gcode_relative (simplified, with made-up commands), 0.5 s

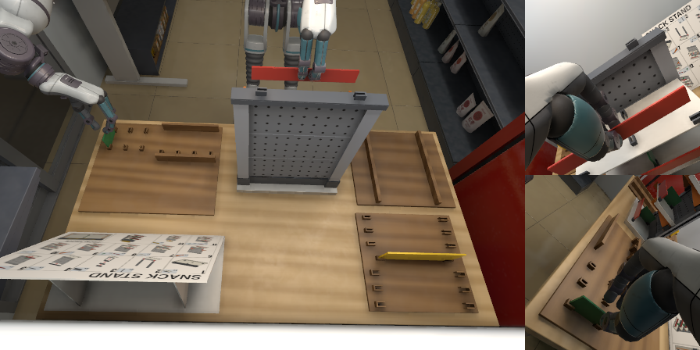R 569 -535 946, 26 3 -97, -1 100 3, 15, tips 22 40 153, 30 76 155, 6 76 155. L 584 28 1197, 19 0 -98, -98 -1 -19, 0, tips 21 -48 153, 29 -67 154, 5 -68 154. Base. Camera 1081 -80 1639, -46 3 -89, -1 100 4

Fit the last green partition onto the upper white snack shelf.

T1 G91 G1 X0.0 Y0.0 Z0.0 A0.0 B0.0 C0.0 S15.3
T2 G91 G1 X-0.3 Y-5.1 Z-16.9
